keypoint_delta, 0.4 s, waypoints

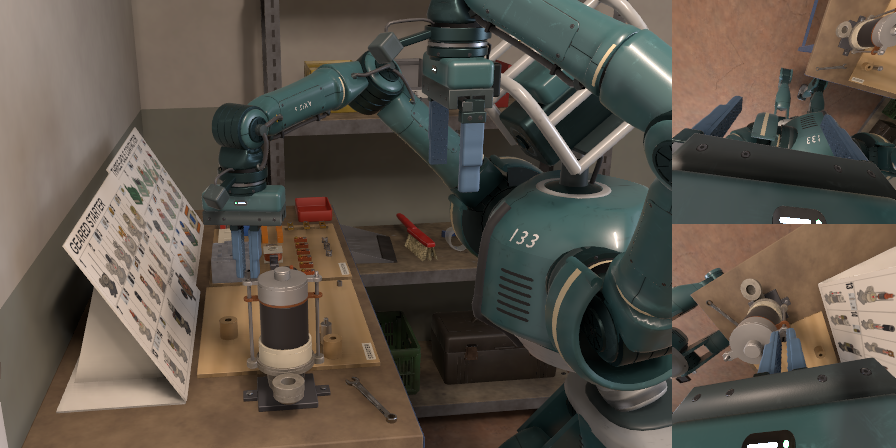R -133 411 1037, 0 100 0, -100 0 9, 9. L 127 208 825, 0 100 0, -14 0 99, 110. Base. Camera 625, 0 32 95, 100 1 0

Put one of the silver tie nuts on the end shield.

R500501499515500519489500484 L500499500500501499500500499 B499500500
